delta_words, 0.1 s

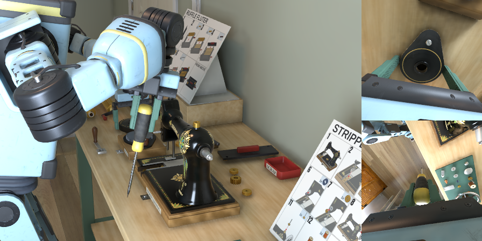R -83 408 1062, -21 97 -8, 97 22 6, 29. L -171 679 1773, 0 100 1, -94 0 -35, 110. Base. Camera 696, 0 35 94, 100 0 0

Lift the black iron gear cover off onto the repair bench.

R right 0 close 29 L left 1 up 10 tipaway 0 open 1 B500500500
